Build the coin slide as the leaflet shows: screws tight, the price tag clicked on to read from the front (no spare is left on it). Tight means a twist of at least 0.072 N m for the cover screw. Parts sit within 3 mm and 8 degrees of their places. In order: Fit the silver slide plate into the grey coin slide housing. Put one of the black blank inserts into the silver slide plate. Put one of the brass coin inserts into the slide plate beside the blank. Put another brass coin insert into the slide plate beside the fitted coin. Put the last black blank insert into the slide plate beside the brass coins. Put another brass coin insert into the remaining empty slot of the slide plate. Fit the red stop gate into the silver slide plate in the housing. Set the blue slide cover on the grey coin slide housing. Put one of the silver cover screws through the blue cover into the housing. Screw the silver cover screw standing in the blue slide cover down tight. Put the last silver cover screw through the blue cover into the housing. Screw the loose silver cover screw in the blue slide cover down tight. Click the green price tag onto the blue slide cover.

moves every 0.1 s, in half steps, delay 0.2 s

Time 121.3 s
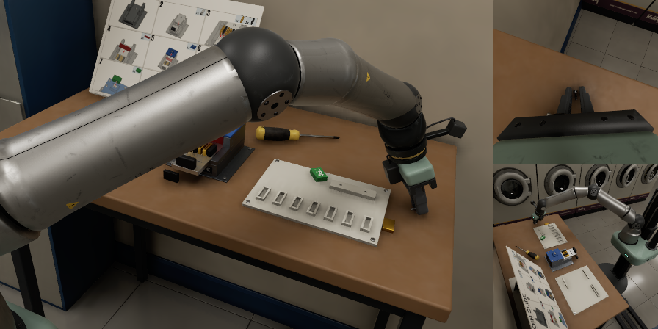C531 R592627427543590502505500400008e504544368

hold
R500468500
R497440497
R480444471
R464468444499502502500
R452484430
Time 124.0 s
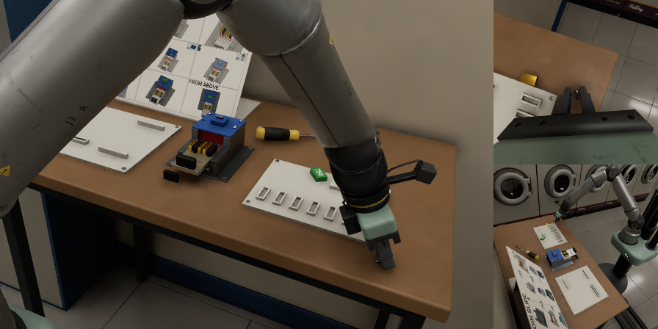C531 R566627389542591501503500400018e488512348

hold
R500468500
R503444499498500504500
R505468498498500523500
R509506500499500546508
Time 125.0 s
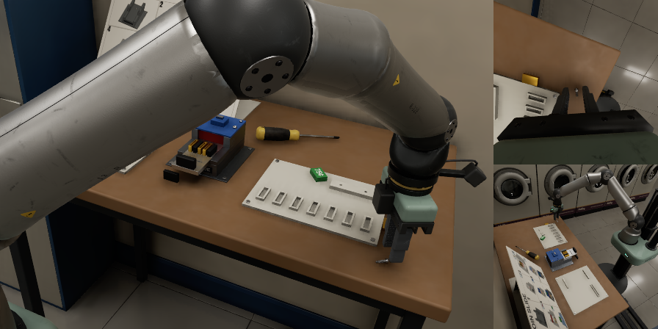C531 R568623389500600500503500400026e502527339

R502500501500500500500
hold
hold
hold
hold
hold
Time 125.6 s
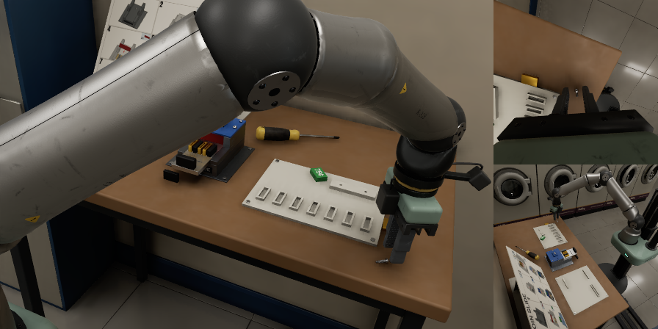C531 R568623389500600500503500400026e503527339

R501502498
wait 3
R500510500500502500500
R500520500
R500524500
R498520499
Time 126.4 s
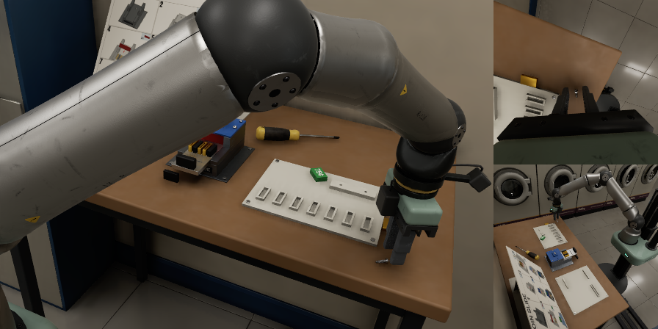C531 R568624389500600500502500400026e503527339

R498512499500502500500
hold
hold
R500504500500500500474
hold
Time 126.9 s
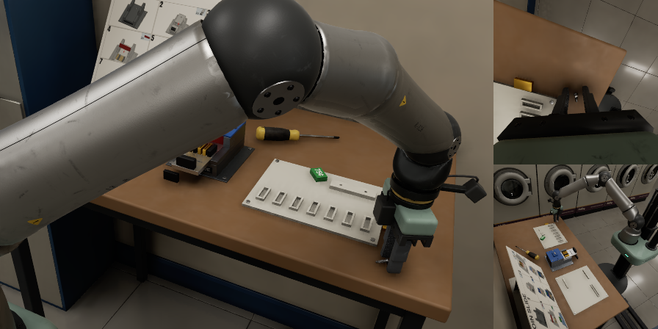C531 R568628389500600500501500400026e504529339

hold
hold
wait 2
R501472498
R497442503499500497500
R479434523495504487500
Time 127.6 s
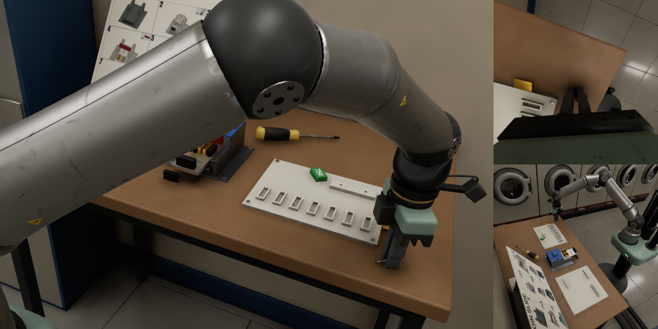C531 R567628389500600500502500400008e503528339

R456448548491508476500
R442462561487510470500
R438474564488510468500
R437480568489508471500e440460561
R435480567491508472500e445470559
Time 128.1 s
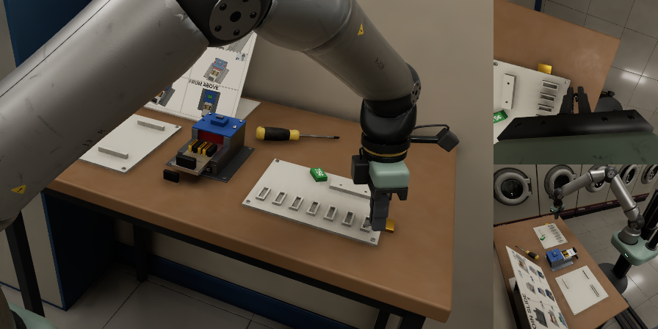C531 R557613400519598492495493400008e488512350

R437480568491508472500
R434480569491508472500
R434482569492508470500
R434480569493508471500
R434480569493508471500
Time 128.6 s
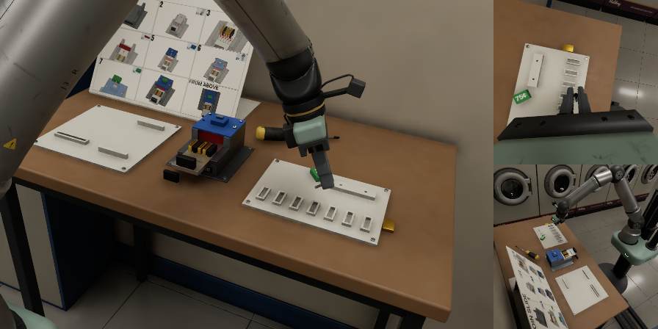C531 R541608417542589483486488402008e475507364

R434480569492508470500
R433480571493506471500
R434478569494506469500
R432478568494506469500e464530565
R433480571494506469500
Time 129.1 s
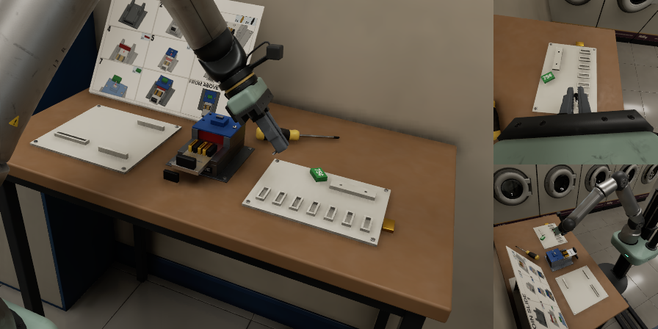C531 R523603437564573474475487404008e462508381

R434480569494506469500
R431478570494504469500
R431482570494504469500
R434490569495504467500
R439508562495502467500
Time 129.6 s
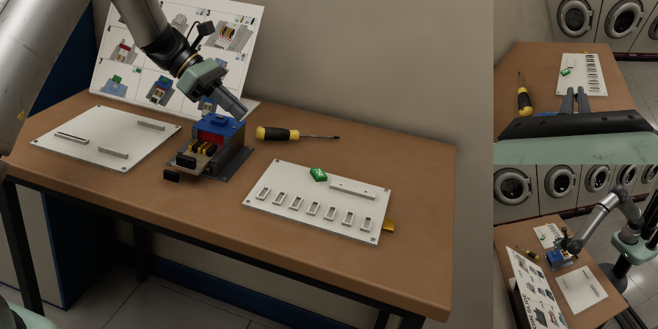C531 R502596458582547466466492406008e447522404

R448526553495502467500
R461542542496502470500
R472548529498500475500
R485532513499500487500
hold
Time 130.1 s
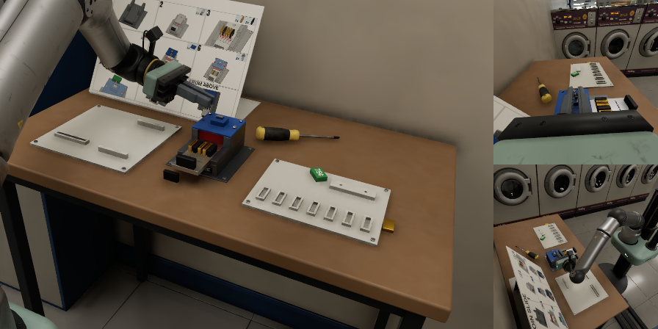C531 R488600472590521462462498408008e436540418

hold
hold
R502504501
R502506501
R502508501
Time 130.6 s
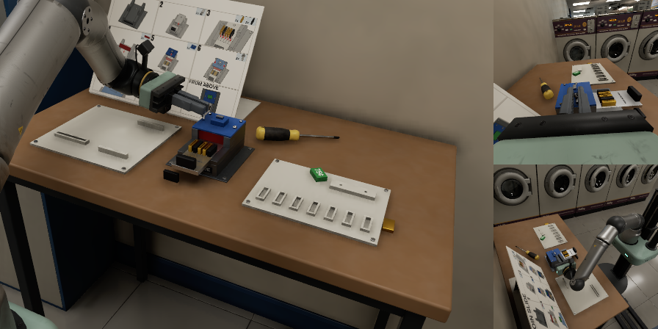C531 R486604474591516462462500408008e434546420

R500508500
hold
R500502500
hold
hold
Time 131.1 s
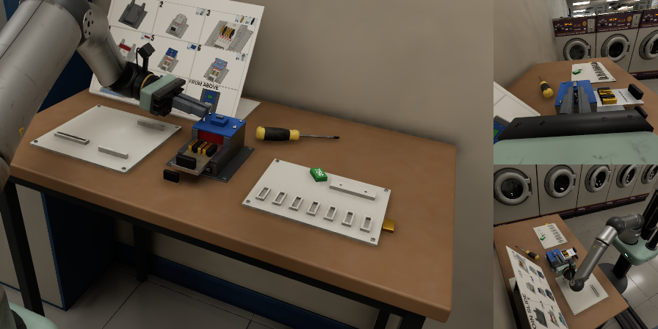C531 R486606474591516462462500408008e434547421

R500504500e508506501
R500508500
hold
hold
R502506496499500502500
hold
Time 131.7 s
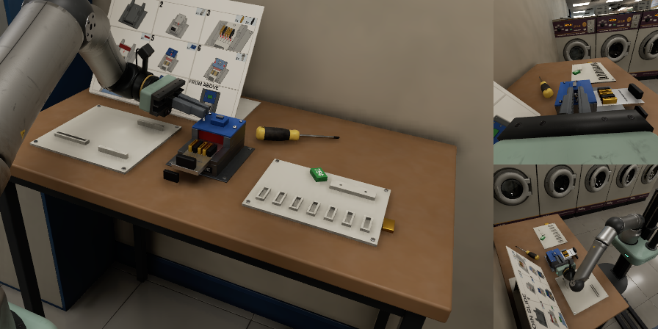C531 R486606474591515462462501408008e435547421

R504506500
R504506502
R503506503
R498506504
R497506501
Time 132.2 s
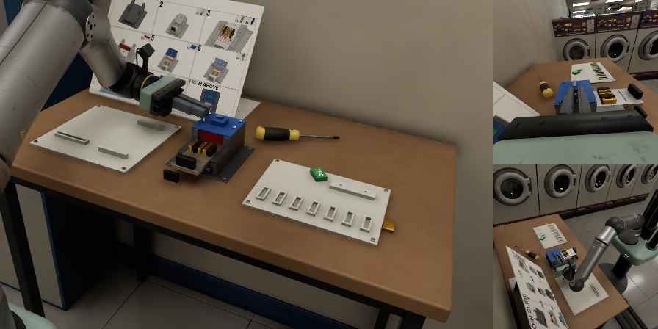C531 R486606474591515462461500408008e435548421

R497506497
R499506497
R502506501
R502506501
hold
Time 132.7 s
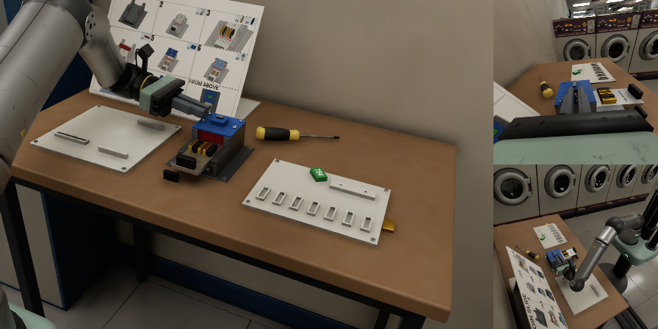C531 R486606474591515462461500408008e435547421

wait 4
R500504500
R501504503
R502504501
R503504499
hold
R500504496
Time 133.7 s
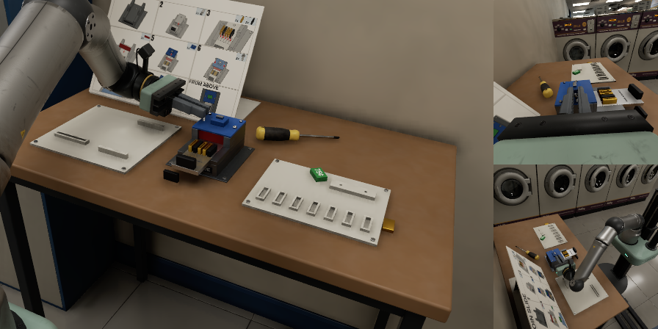C531 R486606474591516462462500408008e435547421

hold
R499502497
hold
R497504501
R498504504
hold
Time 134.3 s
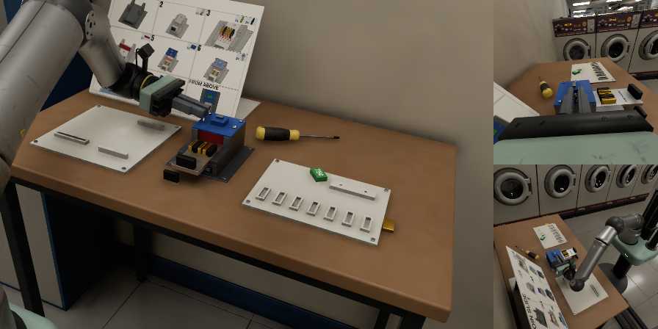C531 R486606474591516462462500408008e435547421

R498504504
hold
hold
R502502501
hold
R500504500
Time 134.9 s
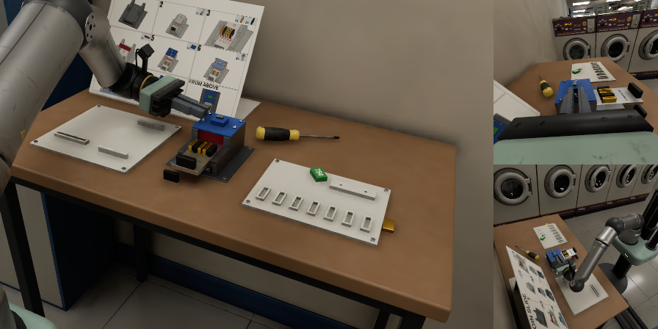C531 R486607474591516462462500408008e434548421

R500504500501500503500
R500504500
R500502500
R499504502
R499504502501500503500
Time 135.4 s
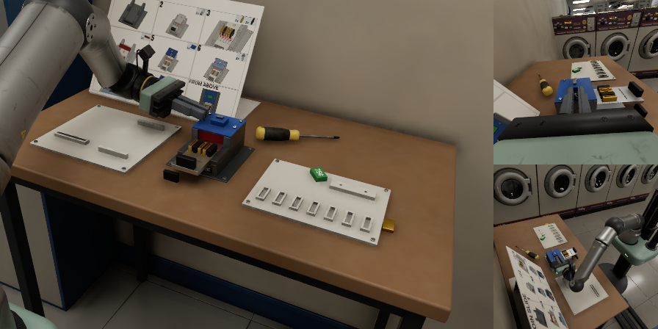C531 R486607474591517462461500408008e435548421

hold
R499502502
R500504500
hold
R498506499501500503500
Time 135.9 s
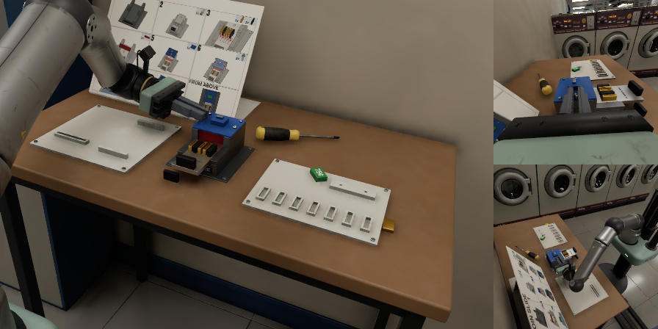C531 R486608474591518462461500408008e435548421

hold
hold
R500504500
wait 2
R500500500500500500500
hold
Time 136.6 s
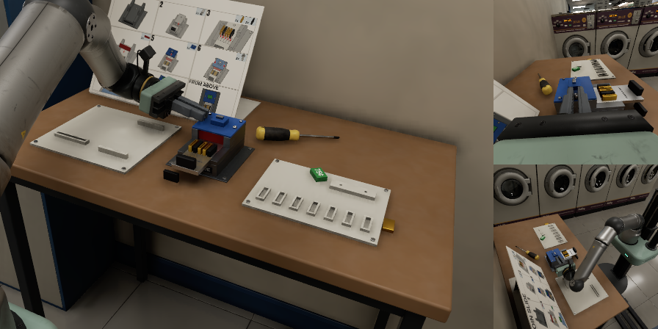C531 R486608474591519462461500408008e435548421

hold
hold
hold
R500500500500500500510
R500500500500500500506
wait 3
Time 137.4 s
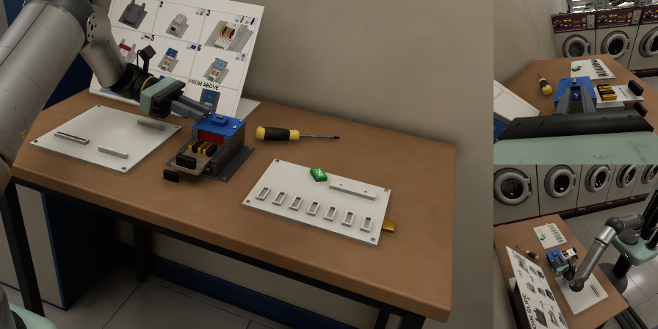C531 R486608474591519462461500408016e435548421

hold
R500470500
R500444500498498505500
R503460497492494532500
R508492497484488559500
R508504497482482569500
